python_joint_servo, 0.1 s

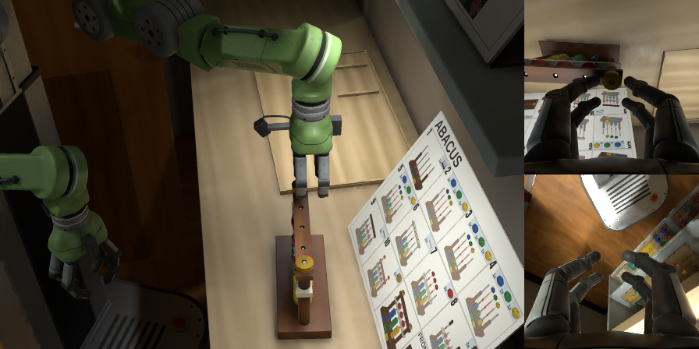R joints -8 -67 33 129 141 116 87, 168 -186 42, 0 0 -100, 46 89 0, 30, tips 18 -23 146, 18 23 147, -18 23 147, -18 -23 147. L joints -23 0 86 20 49 -133 0, 516 12 179, 0 0 -100, -31 95 0, 34, tips 19 25 146, 18 -25 147, -18 -24 147, -18 24 146. Torso joints 703. Base. Camera 721 -854 982, -24 71 -66, 96 29 -4
right.servo_j([-0.142, -1.175, 0.582, 2.245, 2.465, 2.026, 1.511])
right.gripper.move(0.030)
right.move_thumb(0.018, -0.023, 0.146)
right.move_index(0.018, 0.023, 0.147)
right.move_middle(-0.018, 0.023, 0.147)
right.move_ring(-0.018, -0.023, 0.147)
left.servo_j([-0.403, -0.004, 1.501, 0.341, 0.856, -2.329, 0.005])
left.gripper.move(0.034)
left.move_thumb(0.019, 0.025, 0.146)
left.move_index(0.018, -0.025, 0.147)
left.move_middle(-0.018, -0.024, 0.147)
left.move_ring(-0.018, 0.024, 0.146)
torso.move(0.703)
base.move(0.000, 0.000, 0.000)

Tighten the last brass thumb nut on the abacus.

right.servo_j([-0.142, -1.180, 0.589, 2.242, 2.466, 2.025, 1.512])
right.move_thumb(0.018, -0.023, 0.147)
left.servo_j([-0.393, -0.045, 1.521, 0.373, 0.875, -2.352, 0.527])
left.gripper.move(0.033)
